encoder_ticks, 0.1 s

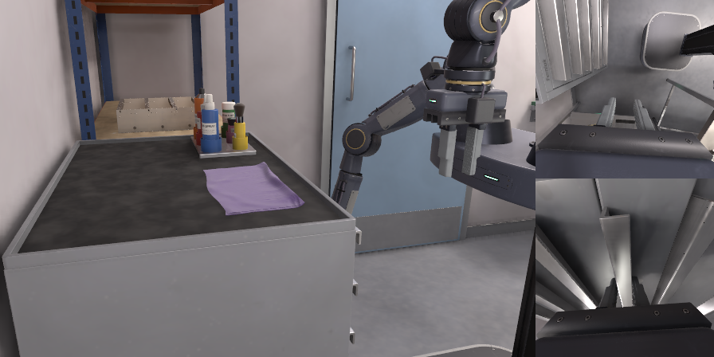R joints 48 114 2 42 -81 -74 96, 556 -249 636, 88 48 0, 0 0 -100, 24. L joints -30 22 -36 113 -10 47 -87, 404 235 1023, 0 0 -100, -100 0 0, 32. Torso joints 593. Base. Camera 869 828 1216, -24 -93 -29, -97 25 0
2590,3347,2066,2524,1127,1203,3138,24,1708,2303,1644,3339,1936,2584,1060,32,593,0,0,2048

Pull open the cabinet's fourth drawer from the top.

2634,3321,2043,2629,1118,1161,3066,0,1707,2302,1643,3340,1935,2583,1061,32,593,0,0,2048
